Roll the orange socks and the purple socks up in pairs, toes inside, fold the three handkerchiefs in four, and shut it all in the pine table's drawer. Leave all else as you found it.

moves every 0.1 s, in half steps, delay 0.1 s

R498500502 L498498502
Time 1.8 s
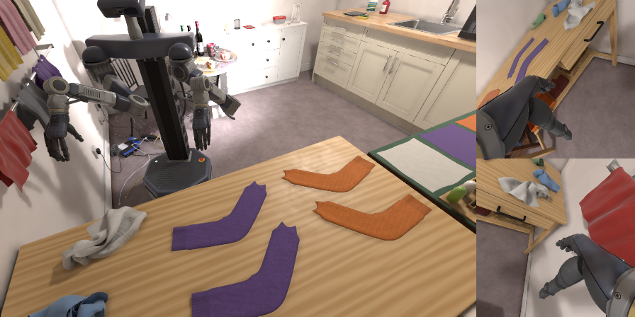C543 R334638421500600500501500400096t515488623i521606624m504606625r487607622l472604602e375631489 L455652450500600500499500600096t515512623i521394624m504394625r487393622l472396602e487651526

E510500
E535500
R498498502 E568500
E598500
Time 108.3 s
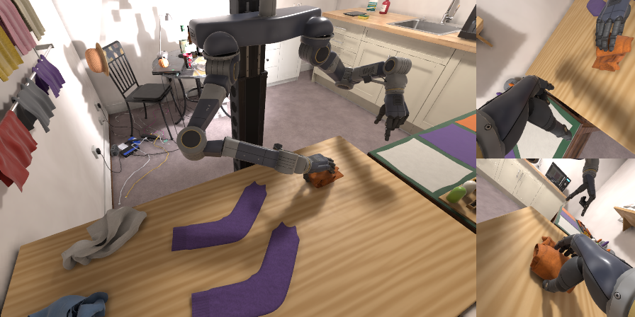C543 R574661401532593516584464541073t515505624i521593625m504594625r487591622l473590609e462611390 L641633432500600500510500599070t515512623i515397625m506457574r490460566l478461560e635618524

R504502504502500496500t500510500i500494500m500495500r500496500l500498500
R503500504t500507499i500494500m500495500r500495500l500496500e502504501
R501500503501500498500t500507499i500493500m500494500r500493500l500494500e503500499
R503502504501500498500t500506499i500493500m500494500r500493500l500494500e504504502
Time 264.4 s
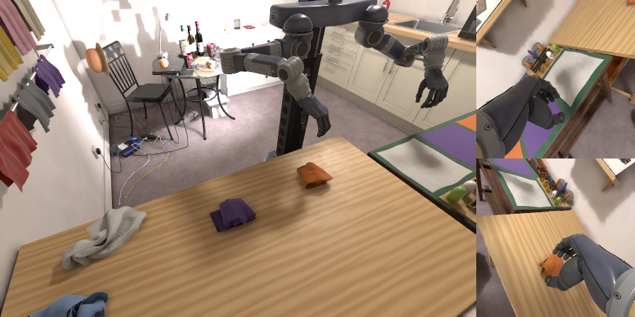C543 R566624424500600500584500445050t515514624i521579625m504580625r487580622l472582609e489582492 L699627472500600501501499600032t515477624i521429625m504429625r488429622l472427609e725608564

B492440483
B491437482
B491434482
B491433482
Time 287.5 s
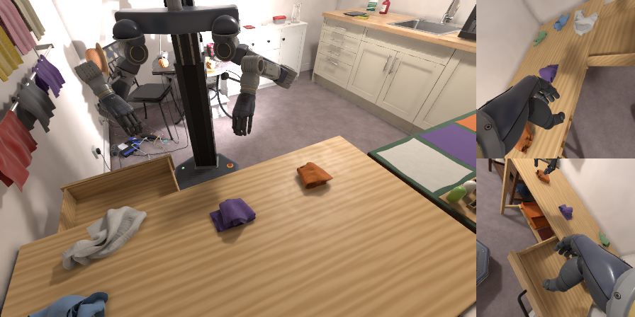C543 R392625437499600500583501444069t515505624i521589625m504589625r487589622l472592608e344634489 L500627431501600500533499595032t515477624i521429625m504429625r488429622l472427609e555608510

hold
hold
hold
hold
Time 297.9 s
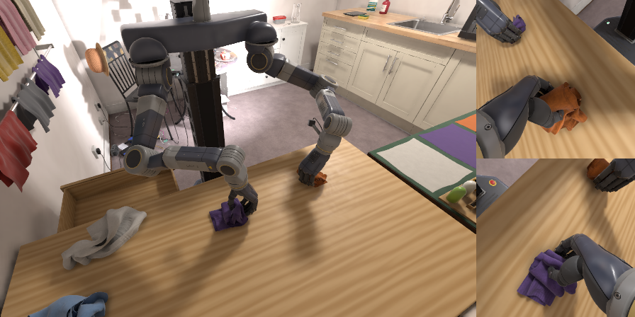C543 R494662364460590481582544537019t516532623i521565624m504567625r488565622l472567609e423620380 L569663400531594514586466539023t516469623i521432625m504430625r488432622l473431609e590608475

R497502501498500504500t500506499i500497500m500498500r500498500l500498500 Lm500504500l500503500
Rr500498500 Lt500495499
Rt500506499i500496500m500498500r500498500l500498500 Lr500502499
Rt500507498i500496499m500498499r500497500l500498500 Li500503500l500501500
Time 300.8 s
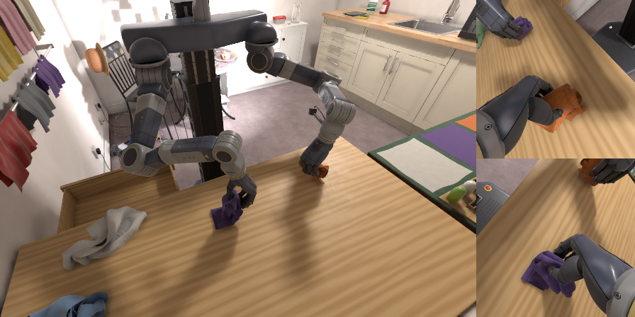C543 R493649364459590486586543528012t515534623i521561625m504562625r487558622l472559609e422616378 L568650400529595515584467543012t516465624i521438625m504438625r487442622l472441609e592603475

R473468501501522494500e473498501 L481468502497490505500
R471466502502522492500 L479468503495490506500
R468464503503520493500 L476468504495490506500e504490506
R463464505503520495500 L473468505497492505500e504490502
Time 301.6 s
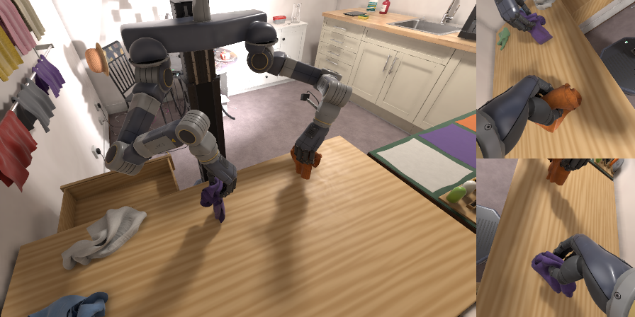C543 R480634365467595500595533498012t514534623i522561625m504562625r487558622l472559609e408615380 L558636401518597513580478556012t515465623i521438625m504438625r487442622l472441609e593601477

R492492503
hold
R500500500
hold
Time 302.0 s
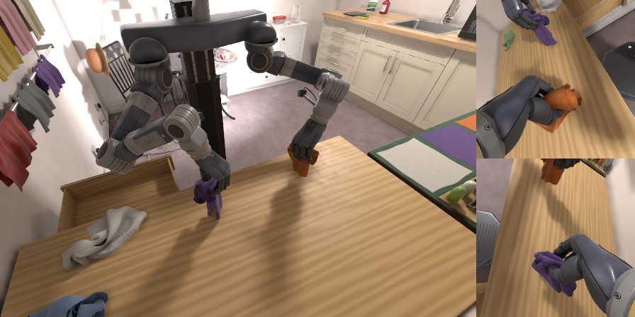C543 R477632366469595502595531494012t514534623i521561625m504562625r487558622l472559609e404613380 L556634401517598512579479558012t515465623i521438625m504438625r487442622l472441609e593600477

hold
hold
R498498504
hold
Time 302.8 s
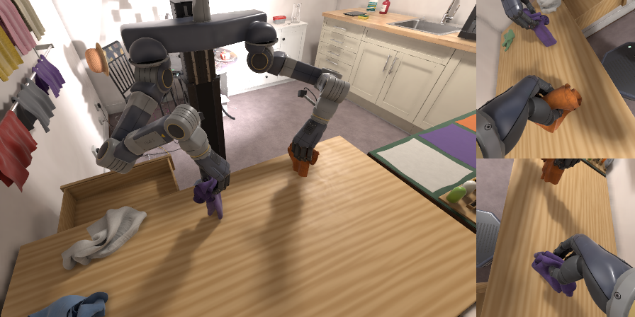C543 R477632366469595502595531494012t514534623i521561625m504562625r487558622l472559609e404613380 L556634401517598512579479558012t515465623i521438625m504438625r487442622l472441609e593600477

hold
hold
hold
hold
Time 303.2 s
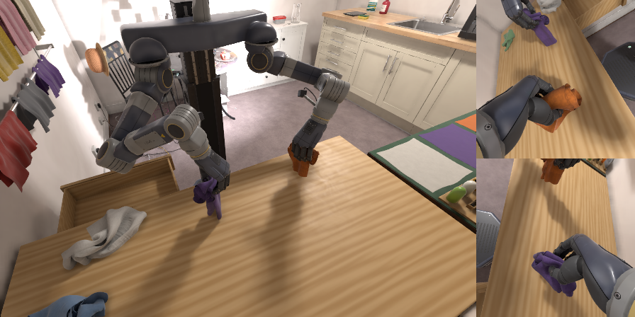C543 R477632366469595502595531494012t514534623i521561625m504562625r487558622l472559609e404613380 L556634401517598512579479558012t515465623i521438625m504438625r487442622l472441609e593600477

hold
hold
hold
hold
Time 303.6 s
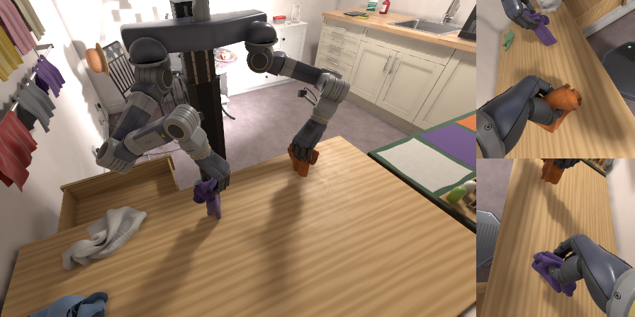C543 R477632366469595502595531494012t514534623i521561625m504562625r487558622l472559609e404613380 L556634401517598512579479558012t515465623i521438625m504438625r487442622l472441609e593600477

hold
hold
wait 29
R511496510497512496500 L507492510497492501500
R522494515496524494500 L512486517495482502500
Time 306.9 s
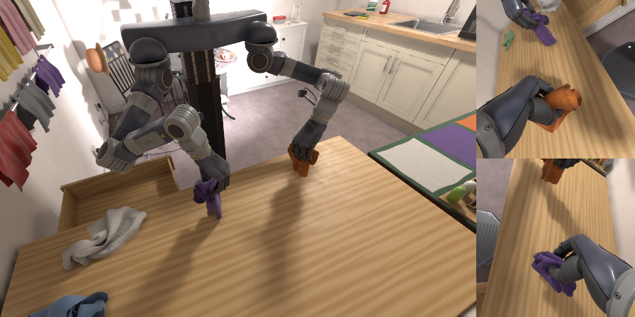C543 R477632366469595502595531493012t514534623i521561625m504562625r487558622l472559609e404613380 L556634401516598512579479558012t515465623i521438625m504438625r487442622l472441609e593600477

R526492519496530494500 L515484520495478502500
R526492519494530493500 L518486519495478502500
R526492519494528495500 L517486517495480502500
R525492518495528496500t502509498 L516486518496480503500
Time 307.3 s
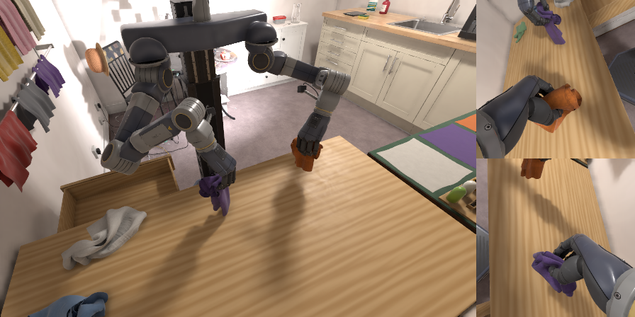C543 R483630369475597505592526471012t514534623i521561625m504562625r487558622l472559609e406615380 L560631405513599511568483571012t515465623i521438625m504438625r487442622l472441609e593602485

R525492518496528494500 L516486518496480503500
R525494518496530494500 L516486518496480503500
R525494518496530494500i500494498m500497499r500498499e524496491 L516484518495480502500
R525492518494528495500l500499500 L516484518495478502500e496498531
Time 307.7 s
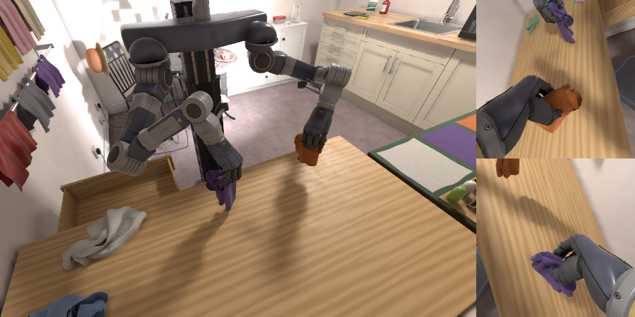C543 R489629373480598507584521451012t514535624i521561625m504562625r487558622l472559609e411616379 L564628409509599509557487581012t515465623i521438625m504438625r487442622l472441609e592603492

R525492518494528495500t502510497 L514486518496478503500
R525492518496528494500e527484489 L514486518497480501500
R525492518496530494500e522470482 L516486518495480502500
R525492518496530494500e524464478 L514484518495480502500
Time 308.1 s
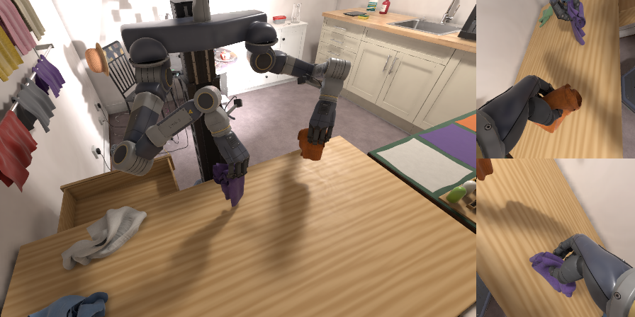C543 R495627377485599507572516433011t513535624i521560625m504562625r487558622l472558609e417613376 L567625412506600507543490590012t515465623i521438625m504438625r487442622l472441609e591603499

R524494520496528494500e529466480 L513484519496480503500
R523494517496528494500e533462482 L516486518496480503500
R525492518496530494500e537458482 L516486518495478502500
R525492518495530496500e543456483 L514486518496478500500
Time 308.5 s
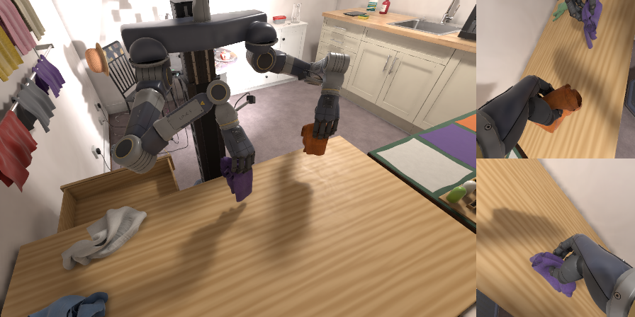C543 R501626380491599507557511418011t513535624i521560625m504562625r487558622l472558609e423605372 L571622416503600505529495596012t515465623i521438625m504438625r487442622l472441609e589604505

R525492518494528495500e545462488 L513484519496480500500
R525492518494528493500e546460491 L516484518496480503500
R522492519496530494500e549458494 L514486518496480503500
R521494516496528494500e546462497 L512486517496480503500
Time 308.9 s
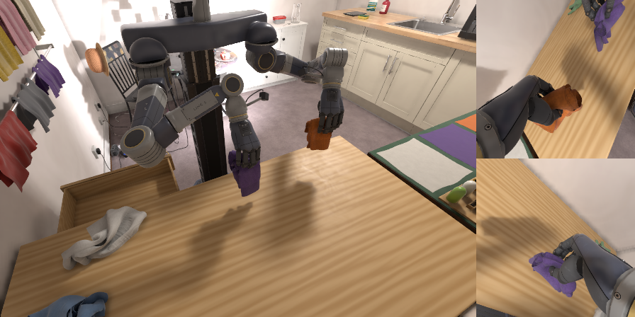C543 R508625384497600504538505407011t513535624i521560625m504562625r487558622l472558609e433596369 L575619420501600502514498599012t515465623i521438625m504438625r487442622l472441609e586605511

R513496510497516496500e529478500 L507490512497488501500
hold
hold
hold
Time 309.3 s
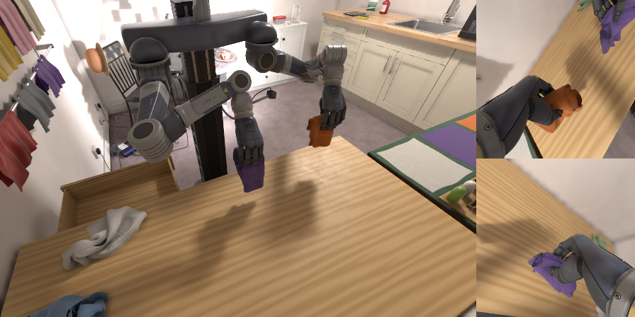C543 R510624386499600503528503404011t513535624i521560625m504562625r487558622l472558609e440591369 L576618422500600500506500600012t515465623i521438625m504438625r487442622l472441609e585605514

R497498501
R499498502500502500500 L497498501
hold
B500500499
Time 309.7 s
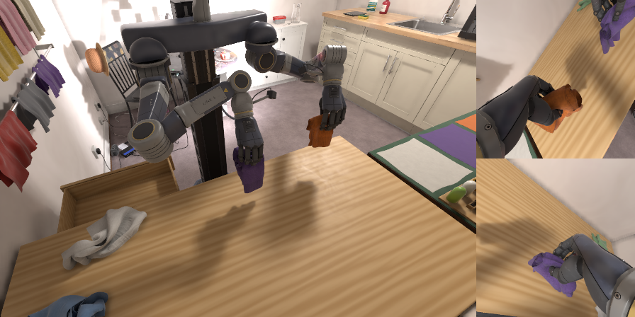C543 R510624386499600503528503404011t513535624i521560625m504562625r487558622l472558609e440591369 L576618421500600500507500600012t515465623i521438625m504438625r487442622l472441609e585605514

B500500497
B500500495
B500500493
B501499491
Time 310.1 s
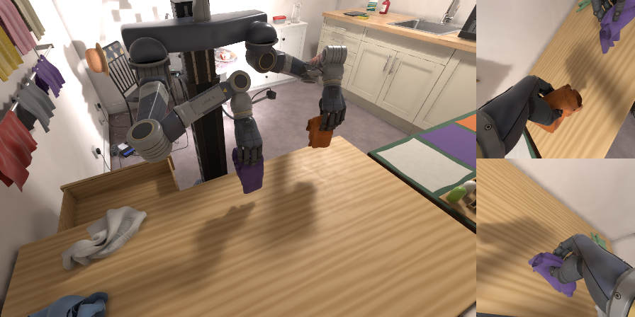C543 R509624385499600503527503404011t513535624i521560625m504562625r487558622l472558609e439591369 L576618420500600500508500600012t515465623i521438625m504438625r487442622l472441609e585605513

B501499490
B501499489
B500500487
R497498503 B501500486
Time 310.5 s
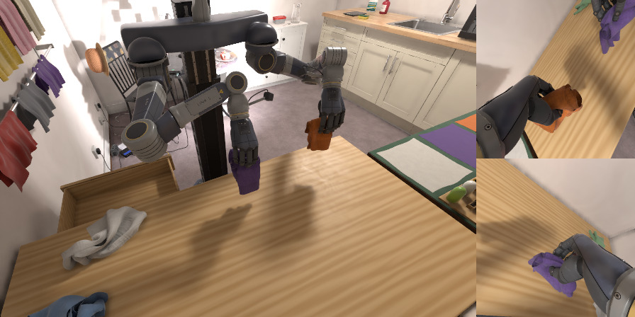C543 R506624383499600503523503403011t513535624i521560625m504562625r487558622l472558609e436591369 L573618416500600500511500599012t515465623i521438625m504438625r487442622l472441609e586605509

B501499485
B501499484
B501499483
B501499483
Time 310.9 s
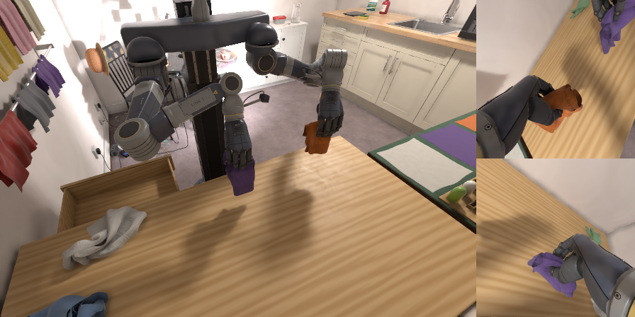C543 R501624381499600503519503402011t513535624i521560625m504562625r487558622l472558609e431591370 L570618411500600500516500599012t515465623i521438625m504438625r487442622l472441609e587605503

B501499483
B501499483
B501499483
B500499484
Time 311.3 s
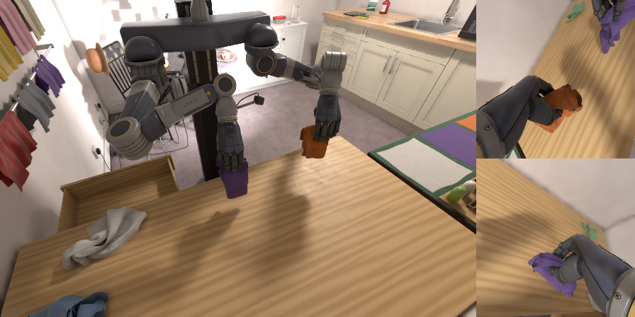C543 R496624379499600503514503401011t513535624i521560625m504561625r487558622l472558609e425591372 L566618405500600500521500598012t515465623i521438625m504438625r487442622l472441609e588605496

B500499484
B501499485
B501500486
B501500487
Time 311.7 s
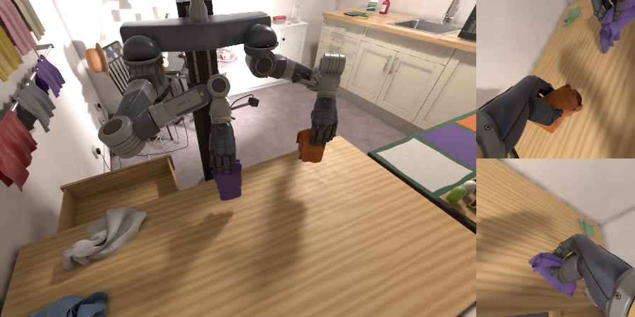C543 R490624377499600503509503400011t513535624i521560625m504561625r487558622l472558609e419591374 L562618400500600500525500597012t515465623i521438625m504438625r487442622l472441609e588605489

B501499488
B501499489
B500500491
B500500493
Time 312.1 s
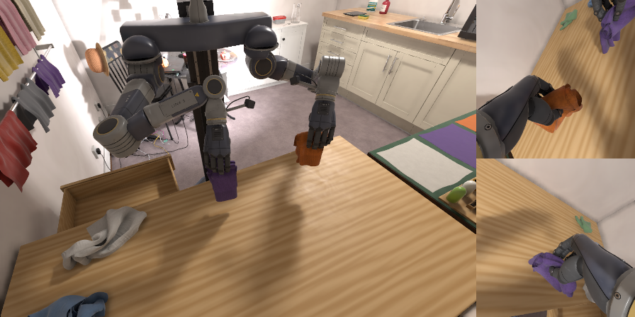C543 R487624376500600503505503400011t513535624i521560625m504561625r487558622l472558609e415591375 L559618396500600500529500596012t515465623i521438625m504438625r487442622l472441609e588605484

B500500495
B500500496
hold
B500499497
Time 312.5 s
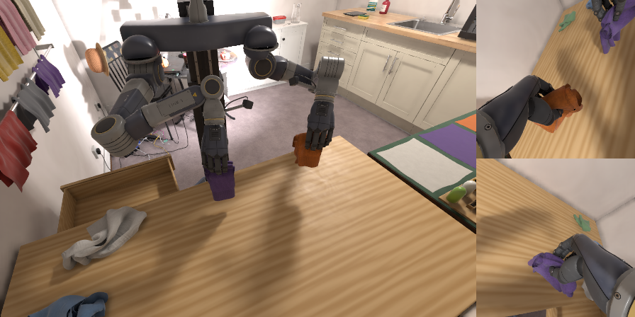C543 R485624376500600503504503400011t513535624i521560625m504561625r487558622l472558609e413591376 L558618395500600500530500595012t515465623i521438625m504438625r487442622l472441609e588605482

B501499491
B501499481
B502499472
B502498464
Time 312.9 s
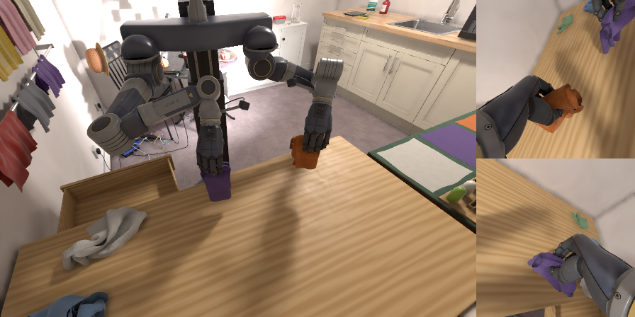C543 R481624375500600503500503400011t513535624i521560625m504561625r487558622l472558609e410591377 L554618391500600500534500594012t515465623i521438625m504438625r487442622l472441609e588605478

B502498457
B502497449
B503497442
B504497437
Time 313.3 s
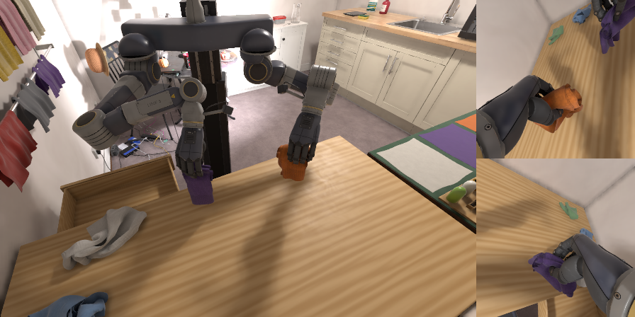C543 R465624372500600503486503401011t513535624i521560625m504561625r487558622l472558609e396591384 L540618378500600500547500588012t516465623i521438625m504438625r487442622l472441609e586605461

B504497432
B503496427
B503496423
B504496421
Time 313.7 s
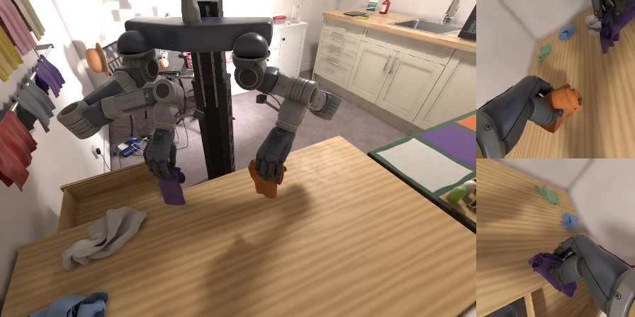C543 R441624373501600503465503406011t513535624i521560625m504561625r487558622l472558609e377591398 L515618362500600500565500576012t516465623i521438625m504438625r487442622l472441609e579605435

B504496420
B504495419
B504495419
B504496421
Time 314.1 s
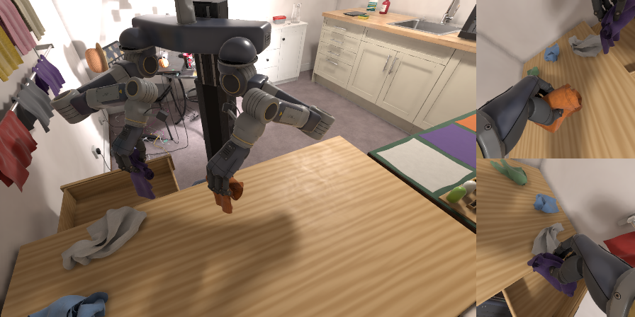C543 R414624380502600503443503418011t513535624i521560625m504561625r487558622l472558609e358591420 L483618351500600500581500558012t516465623i521438625m504439625r487442622l472441609e563605406

L499498503498500501500 B504496424
B504496427
B504497431
B503497436
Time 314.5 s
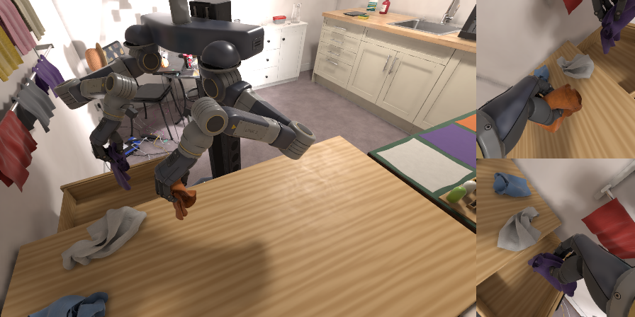C543 R391624392502600502426503433011t513535624i521560625m504561625r487558622l472558609e346591445 L452618348500600500593500538012t517465623i521438625m504439625r487442622l472441609e542605384

B503497442
L501498504 B503497448
B502498456
B502498464
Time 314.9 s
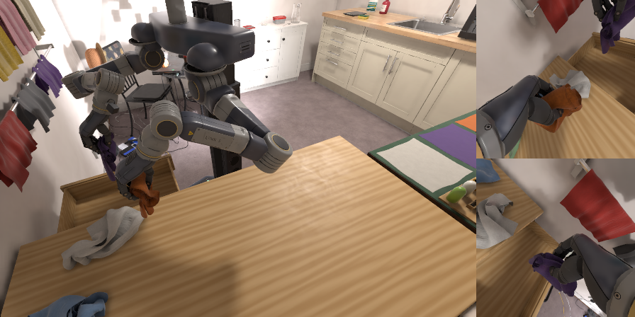C543 R377624405503600502415503447010t513535623i521560625m504561625r487558622l472558609e341591465 L429618351500600500598500521011t517465623i521438625m504439625r487442622l472441609e522605370

B501499472
B501499480
B501499489
hold
